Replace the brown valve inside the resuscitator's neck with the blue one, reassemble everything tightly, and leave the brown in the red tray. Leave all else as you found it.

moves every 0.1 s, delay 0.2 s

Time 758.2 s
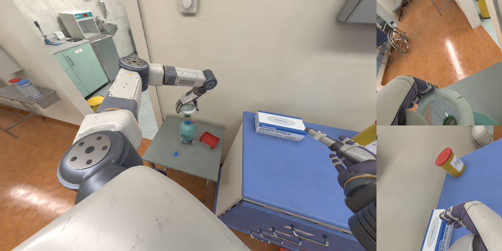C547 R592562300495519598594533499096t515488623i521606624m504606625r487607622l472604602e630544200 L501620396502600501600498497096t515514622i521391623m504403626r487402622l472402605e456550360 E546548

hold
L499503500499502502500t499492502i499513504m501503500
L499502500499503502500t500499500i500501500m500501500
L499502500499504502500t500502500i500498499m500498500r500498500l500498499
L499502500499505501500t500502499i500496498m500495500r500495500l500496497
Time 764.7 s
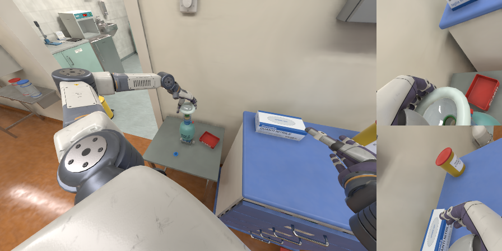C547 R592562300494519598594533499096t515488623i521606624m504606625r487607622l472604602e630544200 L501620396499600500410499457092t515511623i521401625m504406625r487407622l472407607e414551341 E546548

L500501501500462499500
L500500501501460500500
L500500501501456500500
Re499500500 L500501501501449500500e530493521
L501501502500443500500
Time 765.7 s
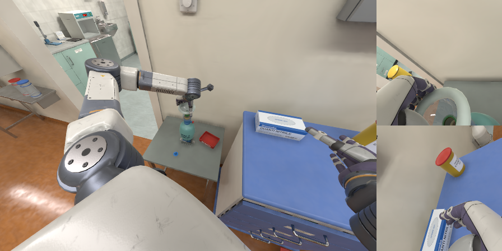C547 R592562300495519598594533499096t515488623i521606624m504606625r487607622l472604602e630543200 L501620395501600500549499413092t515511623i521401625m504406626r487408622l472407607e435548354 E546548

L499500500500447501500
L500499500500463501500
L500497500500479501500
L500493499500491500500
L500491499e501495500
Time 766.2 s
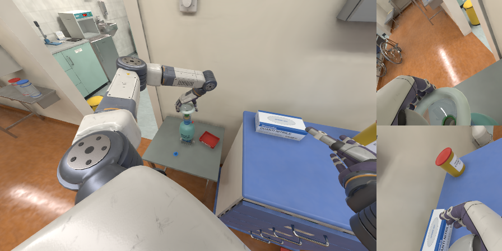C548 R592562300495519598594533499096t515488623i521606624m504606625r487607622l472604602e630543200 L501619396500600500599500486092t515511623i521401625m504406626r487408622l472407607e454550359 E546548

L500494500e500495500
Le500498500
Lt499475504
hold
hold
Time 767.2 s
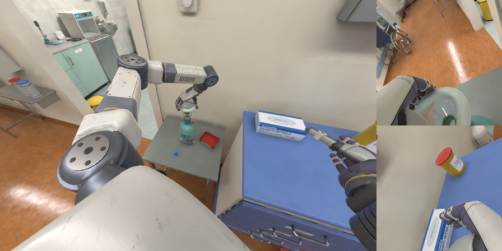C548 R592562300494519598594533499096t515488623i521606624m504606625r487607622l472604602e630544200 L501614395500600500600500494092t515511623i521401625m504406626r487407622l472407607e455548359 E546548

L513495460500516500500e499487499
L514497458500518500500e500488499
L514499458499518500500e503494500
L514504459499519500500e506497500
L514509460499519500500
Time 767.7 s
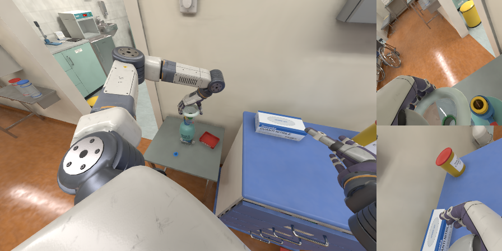C547 R592562300494519598594533499096t515488623i521606624m504606625r487607622l472604602e630544200 L507611379500600501596500473092t515511623i521401625m504406626r487407622l472407607e454542359 E546548

L513518463499519500500t499476504i500515503
L512525468499519500500
L509534474499519500500
L507538480500519499500
L505540484500519499500
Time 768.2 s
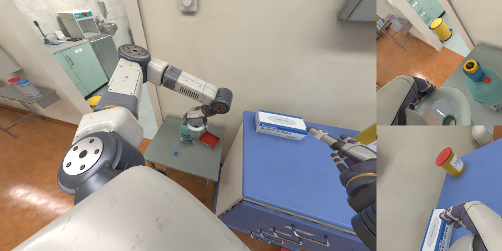C547 R592561300494519598594533499096t515488623i521606624m504606625r487607622l472604602e630543200 L514617359500600500581500442093t514511623i521400625m504406626r487407622l472407607e459542360 E546548

L504541487500518499500
L504543489499518500500
L503543492499519500500e505525499
L502543494500519500500e498531498
L501543495500518499500e494534496
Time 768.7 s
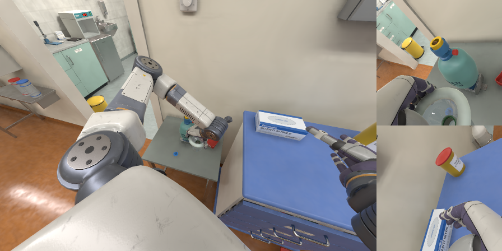C548 R592561300495519598594533499096t515488623i521606624m504606625r487607622l472604602e630543200 L517638350501600499557499418093t514511623i521400625m504406626r487407622l472407607e466552360 E546548

L501544496500519499500t501476504m500504500r501503500e492536494
L501543497500519499500e490533493
L500544498500518500500
L500541499500515499500
L501535500500511499500e500520494
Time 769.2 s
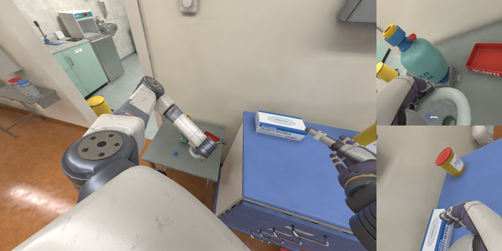C548 R592562300494519598594533499096t515488623i521606624m504606625r487607622l472604602e630544200 L518662348500600498526498403093t514511623i522400625m504406626r487407622l472407607e463569358 E546548

L500529500500507500500e497520494
L500520500
L500514500500501499500
L500509500
L500506500
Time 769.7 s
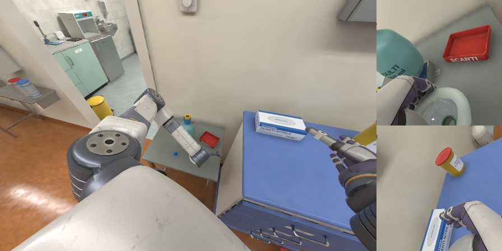C548 R592562300494519598594533499096t515488623i521606624m504606625r487607622l472604602e630543200 L518678347500600498508498400093t514511623i522400625m504406626r487407622l472407607e463579355 E546548

hold
Lt502477504i498516502
hold
hold
Lt501489503i499508502m500502501r500502500
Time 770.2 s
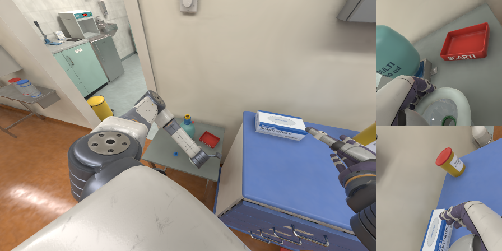C547 R592561300494519598594533499096t515488623i521606624m504606625r487607622l472604602e630543200 L518681347501600498508498400093t514511623i521400625m504406626r487407622l472407607e464581355 E546548

Lt499500500i501500500m501500500r500499500
L500500501t499502499i501497500m500498500r500497500l500499500
Lt499503498i501496500m500495500r500495500l501498500
L500499500t500507495i500489496m500482497r500487499l500490495
L499497500t501517489i500479487m500478492r500478493l500478486
L499490500t500517489i499484489m500480491
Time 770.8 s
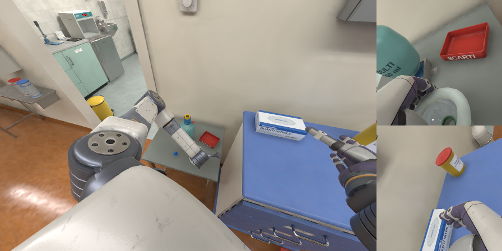C548 R592561300494519598594533499096t515488623i521606624m504606625r487607622l472604602e630543200 L518681347501600498508498400096t514514622i522396624m504404626r487405622l472405607e463581355 E546548

L500483500t500508495i500491493m500488493r500486493
L501479500t500498500r500492495
L500477500500501501500l499496496
L500473500500505502500l499497497e495483504
L501467500500510503500
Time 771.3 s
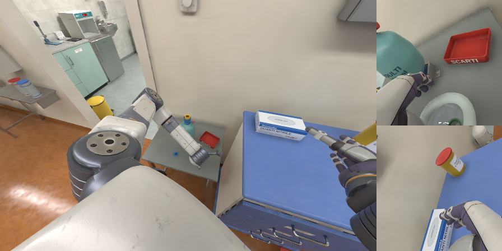C548 R592561300494519598594533499096t515488623i521606624m504606625r487607622l472604602e630543200 L518675347501600498508498400096t514530612i521378614m504380617r487381614l472385594e461578356 E546548

L501460500501514505500
L500456500501517506500
L501457500501517505500t502501500e484473503
L501462499500514504500e486475502
L500477499500508503500
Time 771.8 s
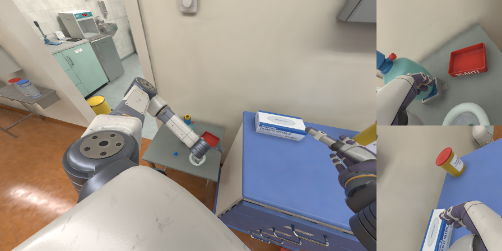C548 R592562300494519598594533499096t515488623i521606624m504606625r487607622l472604602e630544200 L518657347494600500489499401096t513526614i521379615m504379616r487379612l472384594e455567358 E546548

hold
hold
L501500501500500500500
hold
hold
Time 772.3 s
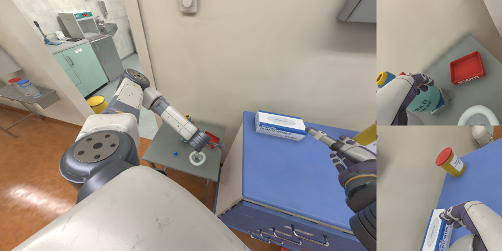C547 R592562300494519598594533499096t515488623i521606624m504606625r487607622l472604602e630544200 L518646347490599501476498403096t515527614i521379615m504379616r487378612l472384593e451560358 E546548

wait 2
Lt500499501i499502502m500507502r500501501
Lt500494504i497507505m500533502r500520505l500505504
Lt501490507i495512508m501566482r501563495l502539513
Lt502487507i495513507m502566462r502576469l506569495
Lt500490505i497510505m502543458r502557451l507568464
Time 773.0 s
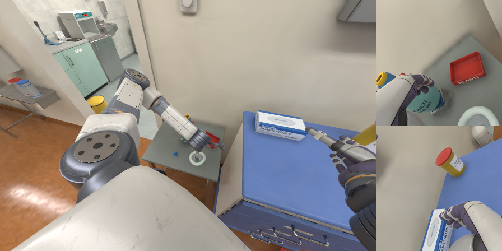C548 R592562300494519598594533499096t515488623i521606624m504606625r487607622l472604602e630544200 L518646347490599501476498403096t515526616i520381616m504389618r487383614l472385595e451560358 E546548

Lr502523463l503538455
Lr501504481
Lm500501497r501501494l501500492
L500498500500501500500t500494502i499505502r500500495l501500496
L499487502501504501500t500488502i499516502m500500499
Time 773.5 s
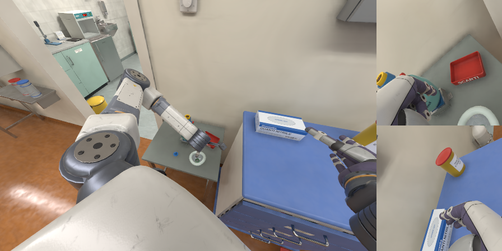C548 R592562300494519598594533499096t515488623i521606624m504606625r487607622l472604602e630544200 L518646347490599501476498403073t515513623i516394624m506456576r490460571l478461564e451560358 E546548

L498475505501507502500i500511501
L496467513501512504500t500488500i500511500
L493466523502516505500t500491499i500508499
L489472532503518505500t500491499i500512500
L486481537503518505500t500493500i500501500
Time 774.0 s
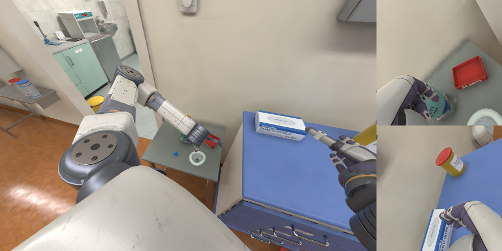C548 R592562300494519598594533499096t515488623i521606624m504606625r487607622l472604602e630544200 L517638350487599503466499406053t515500625i515408625m506456575r490460566l479461560e445556357 E546548

L486489541503518505500t500492500i501507500m500500499l500500499
L486495543504518504500t500496500i500503500m501500500
L485498544504518504500t500496500
L485500544505519504500t500493500i500507500m500500499
L485501542505518504500t501483498i501516498m500500497r500500497l500500498
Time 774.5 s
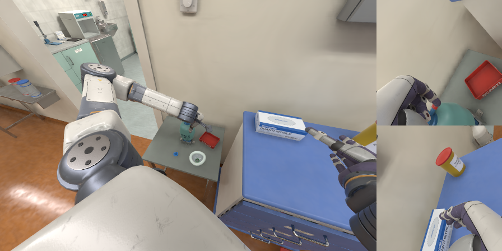C548 R592562300494519598594533499096t515488623i521606624m504606625r487607622l472604602e630544200 L510628370481597514438499421035t515488624i516419625m506456574r490460566l479461559e426551349 E546548

L485501540505517503500t500497500i500504500m499500500r501500500l501500500
L488501534504513502500t500505500i500494500m500500501r500500501
L491503526503508501500i499489501
L494509515501504501500l500500501
L497514506
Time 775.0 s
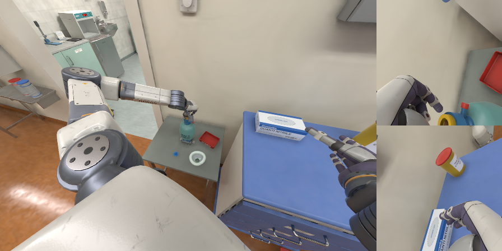C548 R592562300494519598594533499096t515488623i521606624m504606625r487607622l472604602e630544200 L503628391481594527418500443024t515480624i516427625m506456573r490460565l479461559e418552344 E546548

L500513500
L501508499
L500504499
L500502500
hold
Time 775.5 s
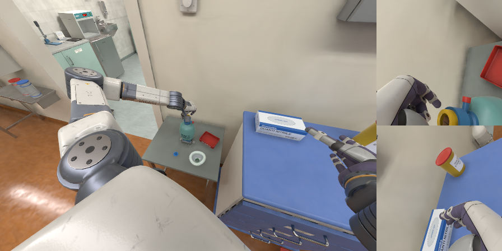C548 R592562300494519598594533499096t515488623i521606624m504606625r487607622l472604602e630544200 L501633395481594528416500446033t515486624i515420626m506456574r490460566l479461560e419552345 E546548

hold
hold
L501499500t500487500i500512500
L501499499
Lt500488500i500513500
L501500500t500499500i500504499
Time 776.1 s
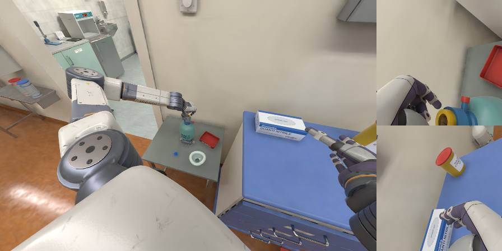C548 R592562300494519598594533499096t515488623i521606624m504606625r487607622l472604602e630544200 L502634395481594529416500446025t515481624i515425626m506456574r490460566l479461560e419552345 E546548

Lt500496499i501507498m500500498r500500498l500500498
Lt500494498m500500497r500500497
Lt501491498i501507499l501500497
Lm500500497r500500497
L500497500m500500497r500500497l501499498
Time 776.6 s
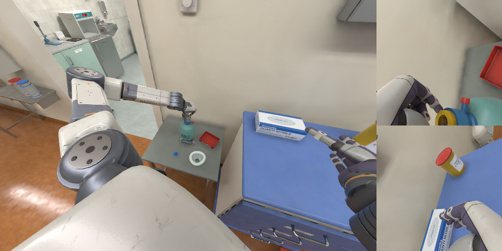C548 R592562300494519598594533499096t515488623i521606624m504606625r487607622l472604602e630544200 L502634395481594529416500446019t515477624i515432625m506456572r490460564l478461558e419552345 E546548

L500494500m500500497l500500498
L500488500m500500497r500500497l500500498
L498484500t501493499m500500497l500500498
L489484504500499500500
L477486509500498500500m500500497r500499498l500499498
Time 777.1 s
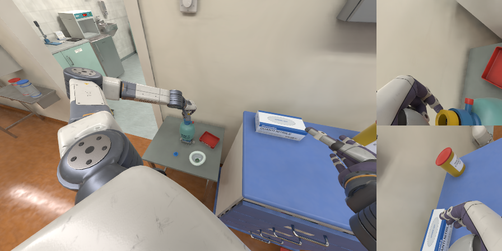C548 R592562300494519598594533499096t515488623i521606624m504606625r487607622l472604602e630544200 L502630395481594529416500446018t515476624i515431626m507456568r490460560l479460555e418552344 E546548

L464491515500495500500
L455498518500493500500
L454510519500491500500e483505483
L458523517500491500500m500499500r500498499e490505489
L468537514500491500500
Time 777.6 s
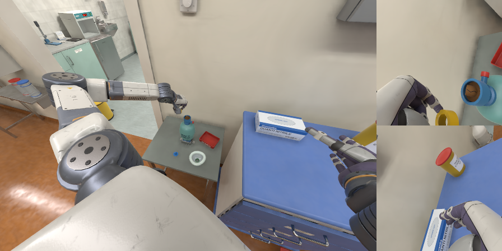C547 R592562300494519598594533499096t515488623i521606624m504606625r487607622l472604602e630544200 L486626401479594527420500440018t515476624i515431626m507456564r490459558l478459553e409552337 E546548

L477547511500491500500
L485553507500491500500
L490554505500491500500
L492556503500491500500
L495556502501491500500
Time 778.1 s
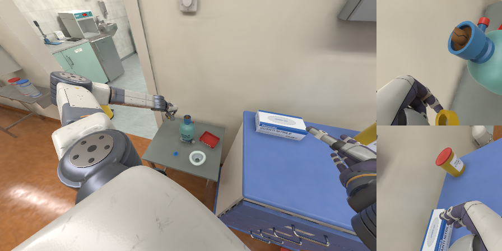C548 R592561300495519598594533499096t515488623i521606624m504606625r487607622l472604602e630543200 L472647407475594523431500427018t515476624i515431626m507455564r490457557l478459552e411553338 E546548

L497555502501491500500
L498554501500491500500
L498551501500491500500
L499545501500492500500
L500538500500495500500
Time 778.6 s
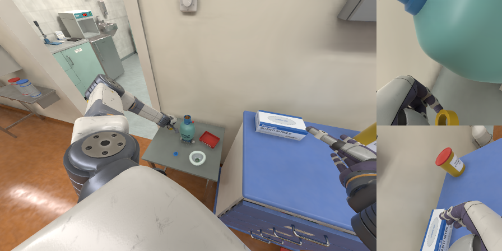C548 R592561300495519598594533499096t515488623i521606624m504606625r487607622l472604602e630543200 L469676408472594519443499418018t515476624i515431626m507455564r490457557l478459552e428562350 E546548

L500530500501497500500
L500521500
L500514500
L500509500
L500506500
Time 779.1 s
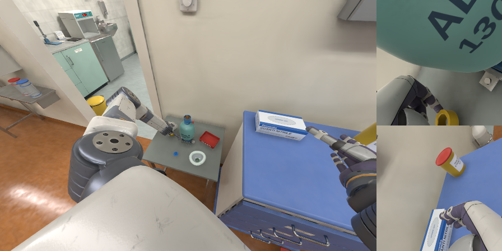C548 R592561300494519598594533499096t515488623i521606624m504606625r487607622l472604602e630543200 L469692408470594518449500414018t515476624i515431626m507455564r490457557l478459552e439575352 E546548

hold
hold
hold
Lt500496499i500504499
L500499500t499500500i500501500
L500498500t500502500i500498500
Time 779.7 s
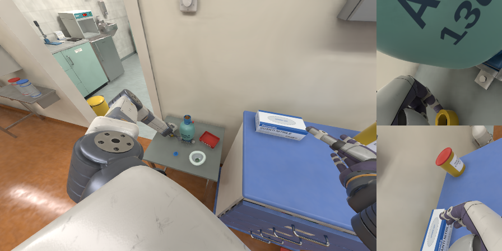C547 R592561300494519598594533499096t515488623i521606624m504606625r487607622l472604602e630543200 L469695408470594518449500414018t515476624i515431626m507455564r490457557l478459552e441577351 E546548

L500497500t500503500i500496500
L500491500i500497500
L500484500i500497500m500500501r500500501l500500501
L498475501499502499500i500499500m500501505r500501502l500500503
L496469501499506498500m500501507r500503504l500501503e480474498
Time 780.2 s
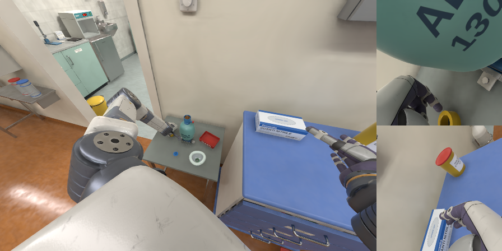C548 R592561300494519598594533499096t515488623i521606624m504606625r487607622l472604602e630543200 L469692408470594518449500414023t515479624i515427626m507455564r490457557l478459552e439576351 E546548

L494462502498512498500m500501507r500503504
L495458502497517497500m500500505r500502504l500500502
L495456501497518497500r500500502l500500502
L495457500497518497500m500500502r500500502
L498468500498514497500r500500502l500500502
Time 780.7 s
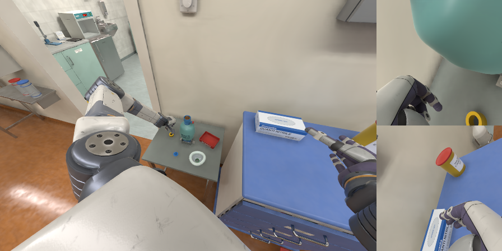C548 R592562300494519598594533499096t515488623i521606624m504606625r487607622l472604602e630544200 L467674409477595520434500425023t515480624i515427626m507456573r490461563l478460556e428563349 E546548

L499480501498509498500
L500488501498506500500r500499502l501501502e493495495
L500488501499505500500e492497495
L499489500499505499500e493496495
L498487500499505499500e493495496
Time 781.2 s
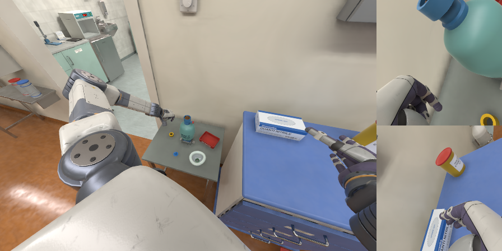C548 R592562300494519598594533499096t515488623i521606624m504606625r487607622l472604602e630543200 L467661409484597520421499439023t515480624i515426626m507457574r490460565l478461559e418554344 E546548

L499487501499505499500e492498494
L500486500499507500500e490501492
L501482499498508500500e487502489
L502478499498510499500e488501488
L502477499498510498500e489501489
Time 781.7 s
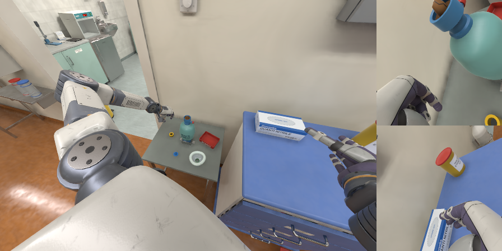C548 R592562300494519598594533499096t515488623i521606624m504606625r487607622l472604602e630544200 L466654409487597520415499447023t515480624i515426626m507457574r490460566l479461559e413553341 E546548

L503471498497513498500e490501490
L506463497496516499500
L510458496496519499500
L515459494496520499500
L523466491496519499500
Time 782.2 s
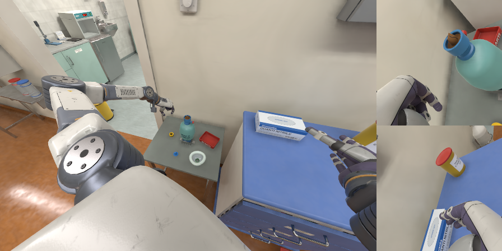C548 R592562300494519598594533499096t515488623i521606624m504606625r487607622l472604602e630543200 L469638408494598517405500468023t515480624i515426626m507457574r490460566l479461559e407554335 E546548

L532476488495519499500
L538486486495519500500
L540495485495519500500
L540500485496518500500
L538501486496516500500
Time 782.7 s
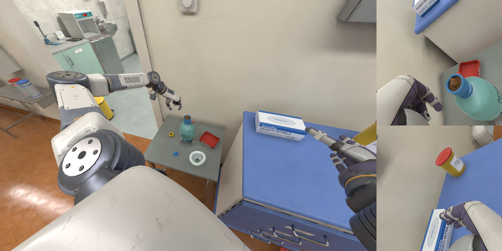C547 R592562300495519598594533499096t515488623i521606624m504606625r487607622l472604602e630544200 L484625402500599511400500502023t515480624i515426626m507457574r490460566l479461559e411552339 E546548

L532501488497511501500
L526502490498507500500
L515502493499504500500
hold
L500500500
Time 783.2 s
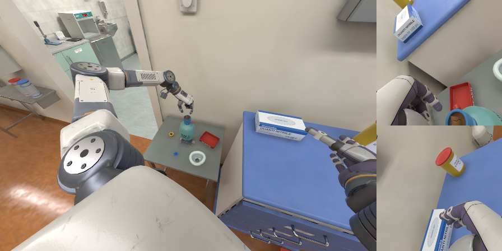C548 R592562300495519598594533499096t515488623i521606624m504606625r487607622l472604602e630543200 L501626395501600505403500524023t515480624i515426626m507457574r490460566l479461559e423550348 E546548

hold
hold
L501506500500506500500t500496500i500506500
L501513500500511500500
L501517500500511500500t500496500i500506499
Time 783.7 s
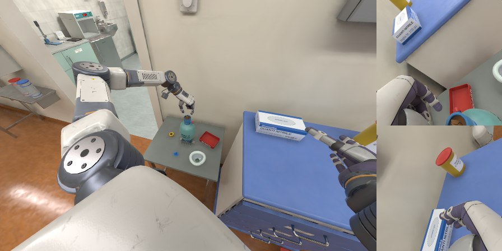C548 R592562300494519598594533499096t515488623i521606624m504606625r487607622l472604602e630544200 L501626395501600505403500526023t515480624i515427626m507457574r490460566l479461559e424550349 E546548

L500516501500508500500t499496500i500507499
L500512500i500506500
L499508500t500497500i500504500
L500504500t500496500i500504500
Lt500499500i500505500
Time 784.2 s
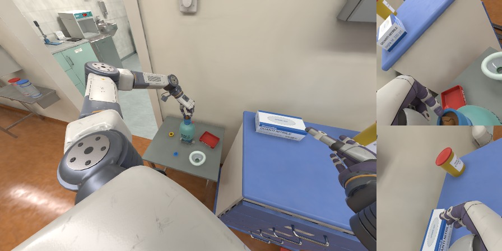C548 R592562300495519598594533499096t515488623i521606624m504606625r487607622l472604602e630544200 L501633395502600505408500539013t515474624i515436625m507457574r490460566l479461559e430551351 E546548

Lt500501500
Lt500497499i500502499
Lt501494499i501502499m500500498r500500498l500499498
Lt501492499i501503499m500500497r500500497
L500498500l500500497
